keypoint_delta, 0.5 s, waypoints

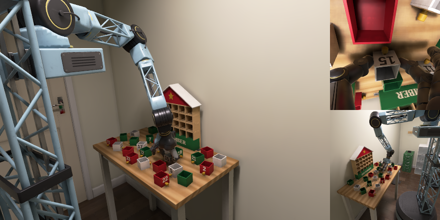R -18 529 1003, 5 94 34, -64 -23 73, 47, tips 0 -35 176, 30 95 175, 0 35 178, -30 98 176. Camera 562, -2 25 97, 100 7 0

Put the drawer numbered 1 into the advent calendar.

R500500500503501497497499504t500497500i500500500m500502500
